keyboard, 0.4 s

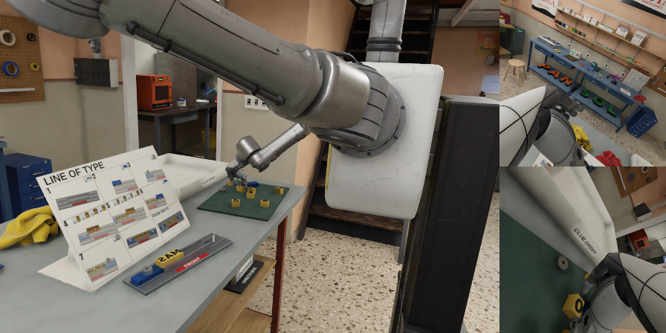R -21 500 1473, 30 90 32, -74 1 68, 25, tips 14 22 134, 16 79 135, 7 47 80, -11 44 71. L -269 -46 825, -18 57 80, 95 -11 29, 104, tips 9 10 133, 25 -112 135, 6 -113 135, -11 -113 131. Base. Camera 542, 1 27 96, 100 -4 0

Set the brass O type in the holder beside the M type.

R> f5 w1 x1
